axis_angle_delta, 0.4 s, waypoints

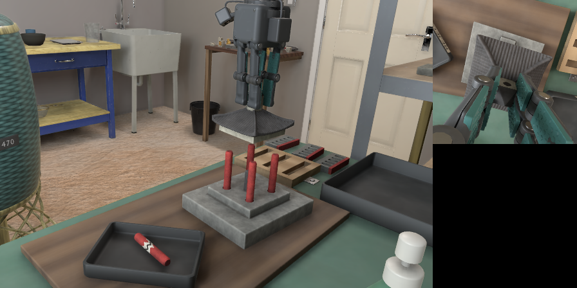R 779 97 236, -1 0 -100, 33 94 0, 21. Camera 1028 -505 387, -44 83 -36, 87 48 5

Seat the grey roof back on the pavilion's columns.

position: 0.8 -1.0 -2.0; rotation: -0.87 -0.50 0.01 0.3; gripper: 0.0
